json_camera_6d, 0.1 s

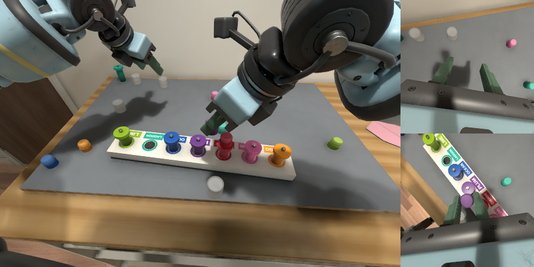R 24 -19 318, -42 41 81, 58 -57 58, 26. L -147 -194 489, 24 17 96, 88 38 -29, 55. Base. Head 10 46. Camera 369, 0 -69 -72
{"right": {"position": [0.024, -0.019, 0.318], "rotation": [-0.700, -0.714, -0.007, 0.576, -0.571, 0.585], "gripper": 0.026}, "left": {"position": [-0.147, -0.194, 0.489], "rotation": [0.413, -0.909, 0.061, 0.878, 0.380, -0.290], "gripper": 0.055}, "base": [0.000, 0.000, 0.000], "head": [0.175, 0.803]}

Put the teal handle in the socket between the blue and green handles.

{"right": {"position": [0.022, -0.014, 0.322], "rotation": [-0.703, -0.711, -0.008, 0.573, -0.573, 0.586], "gripper": 0.000}, "left": {"position": [-0.185, -0.217, 0.517], "rotation": [0.332, -0.942, 0.054, 0.922, 0.313, -0.226], "gripper": 0.055}, "base": [0.000, 0.000, 0.000], "head": [0.175, 0.801]}
